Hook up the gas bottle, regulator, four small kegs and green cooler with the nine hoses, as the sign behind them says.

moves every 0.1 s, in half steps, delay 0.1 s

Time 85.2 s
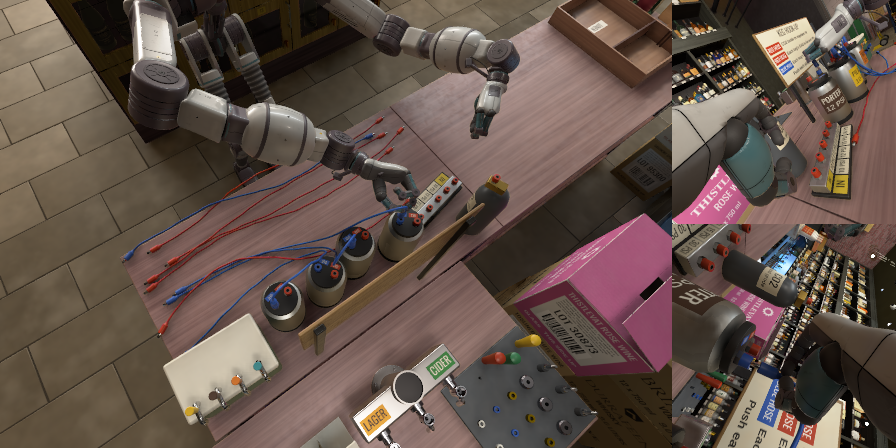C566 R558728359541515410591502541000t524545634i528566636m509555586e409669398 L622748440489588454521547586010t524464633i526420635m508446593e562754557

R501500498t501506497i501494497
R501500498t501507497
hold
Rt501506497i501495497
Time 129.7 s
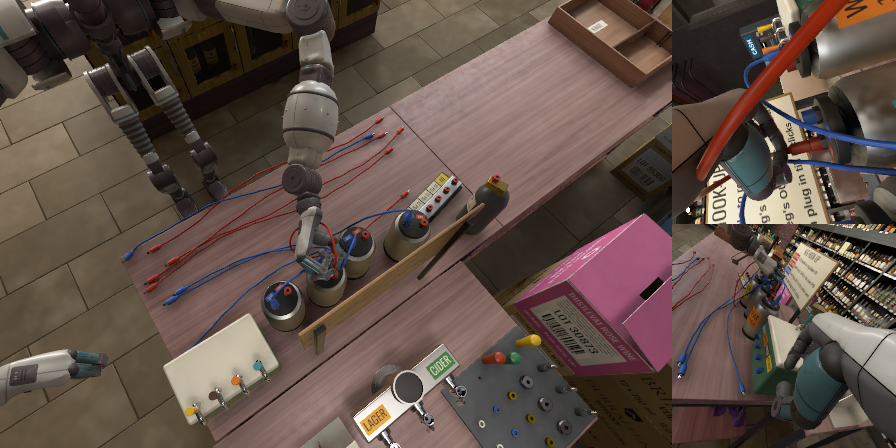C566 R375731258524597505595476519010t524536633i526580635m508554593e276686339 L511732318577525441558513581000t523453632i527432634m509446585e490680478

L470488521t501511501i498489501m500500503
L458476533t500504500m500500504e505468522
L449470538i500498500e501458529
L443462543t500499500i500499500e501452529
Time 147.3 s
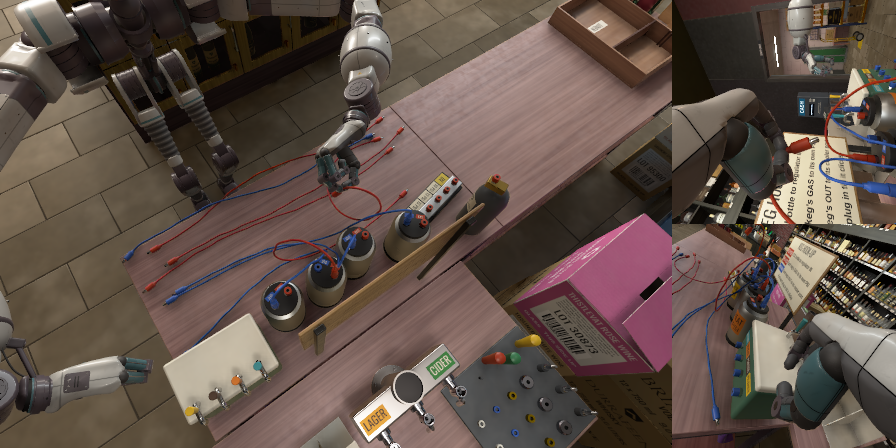C566 R400731256524597505595476518010t524536633i526580635m508554593e302686337 L516701359525534409580545539000t525452633i528434635m509445579e525699530

L608508528489520479500e496540499
L606524528491520479500e497536487
L604530527490520477500e497532479
L603540527492518477500e500526467
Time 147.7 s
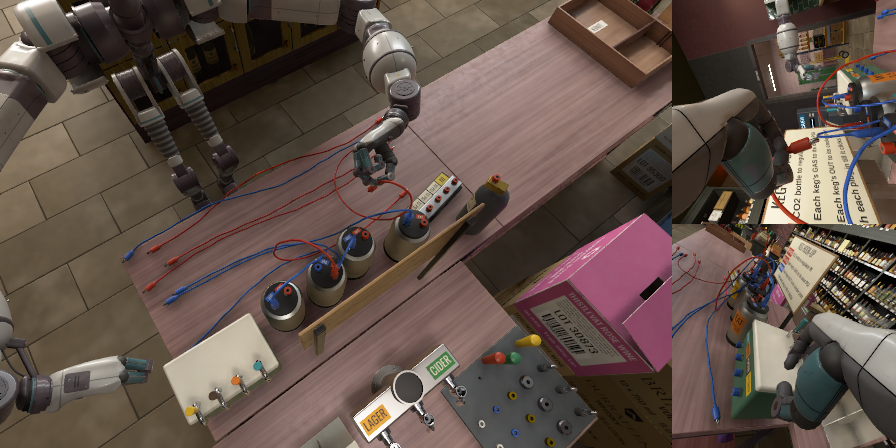C566 R400731256524597504595476518010t524536633i526580635m508554593e302686337 L538703365516524404591533524000t525452633i528434635m509445579e524709530

L601548524492518477500e501522455
L597548523492518477500e503516443
L586542518493516480500e501510440
L571534514496514484500e499504440
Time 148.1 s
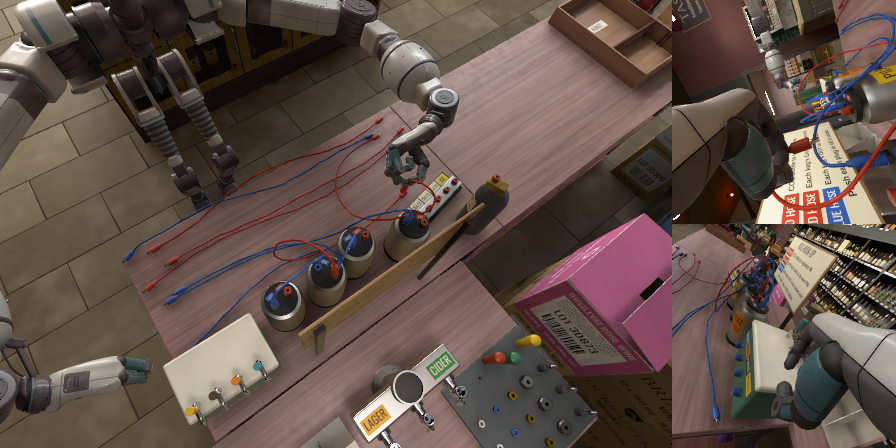C566 R400731256524597504595476518010t524536633i526580635m508554593e302686337 L558712371506515401598519508000t525452633i528434635m509445579e524714522

L549522509497510489500e498500454
L530512504498504493500
hold
L501500496501500498500
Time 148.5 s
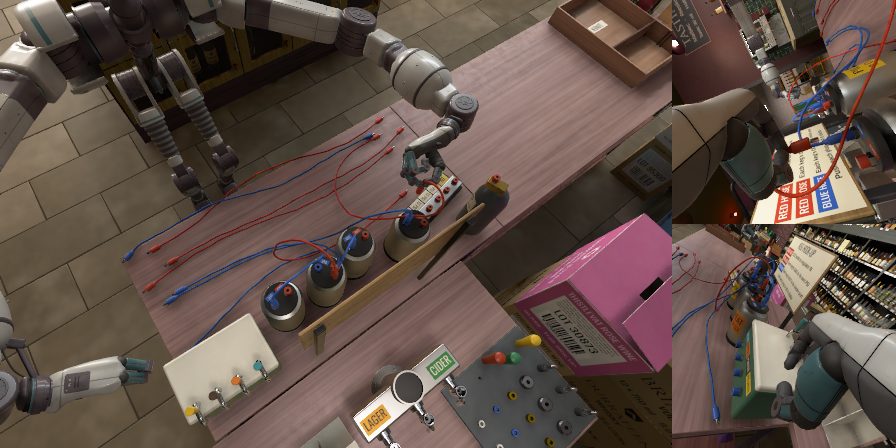C566 R400731256524597505595476518010t524536633i526580635m508554593e302686337 L568717373500511401599513502000t525452633i528434635m509445579e524715512

L499498498
hold
hold
L500502492
L505504483501500498500
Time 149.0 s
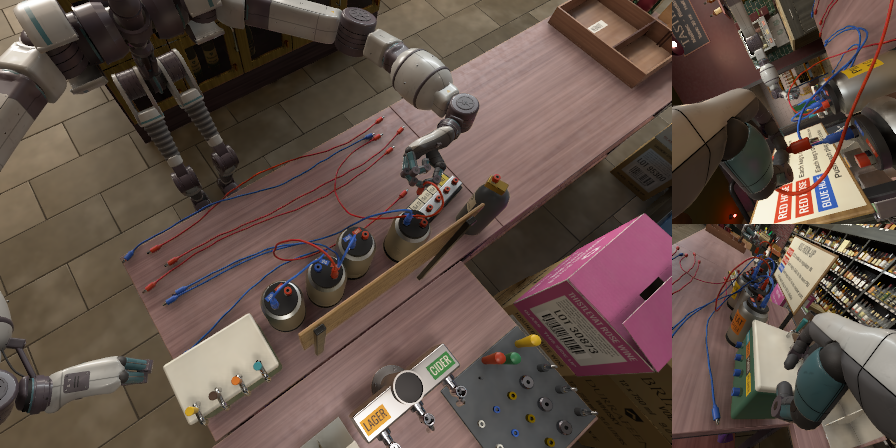C566 R400731256524597505595476518010t524536633i526580635m508554593e302686337 L567717373500512401599512502000t525452633i528434635m509445579e524715511

L509508467501500496500
L514510456501498496500
L515516444501498496500
L517520442502498494500
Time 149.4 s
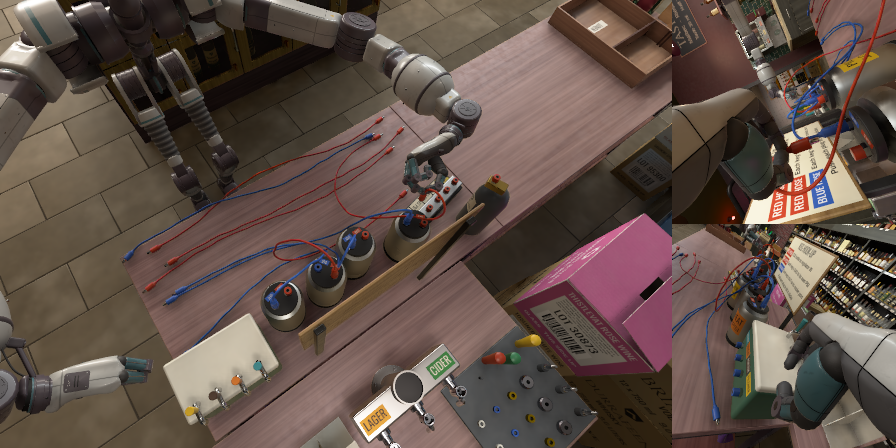C566 R400731256524597505595476518010t524536633i526580635m508554593e302686337 L569718367501512401599510502000t525452633i528434635m509445579e523714503

L516520448502500494500
L512520462
L506516479
L503510490501498498500
